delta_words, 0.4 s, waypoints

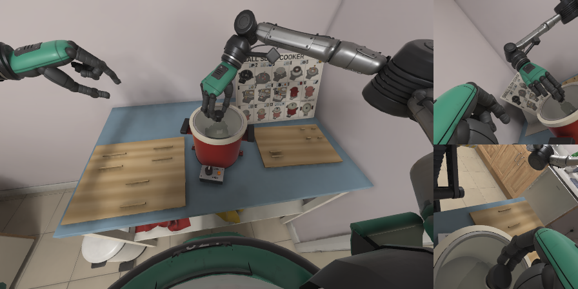R 8 300 366, 1 100 0, -77 0 -64, 31, tips 14 23 124, 24 70 125, 7 69 126, -10 40 66, -21 39 60. L -254 187 320, 51 81 29, -71 59 -38, 17, tips 15 -25 124, 15 -69 125, 7 -44 74, -10 -40 66, -22 -39 59. Base. Head -9 48. Camera 512, 1 79 62, 100 -1 0

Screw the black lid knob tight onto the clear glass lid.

R right 2 down 1 near 2 cw 46 close 17t502515497i499491498m499492497r500500495l501501495 L right 0 close 1t500500500i500500500m500500500r500500500l500500500 B500500500
